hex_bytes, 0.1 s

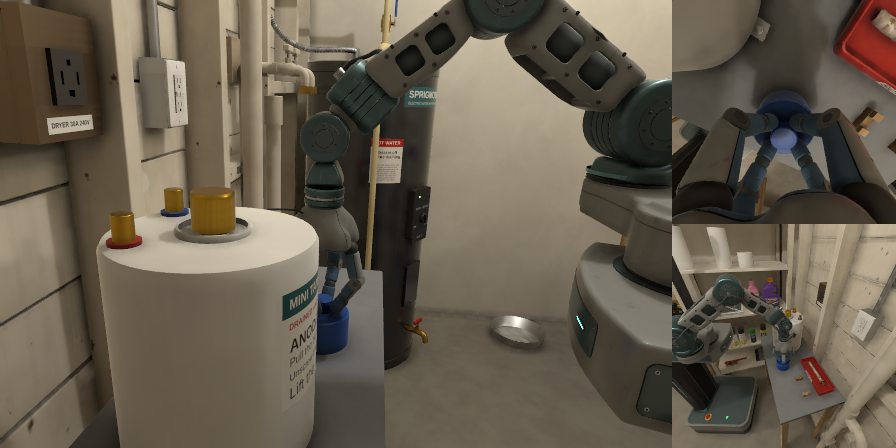R -11 326 654, 0 100 0, 35 0 94, 29, tips 0 -24 158, 23 0 158, 0 24 158, -25 0 158. Camera 399, 1 29 96, 100 -4 0

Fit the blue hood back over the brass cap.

800800800800800800ECF8008537BF76D80079980077079988680079F
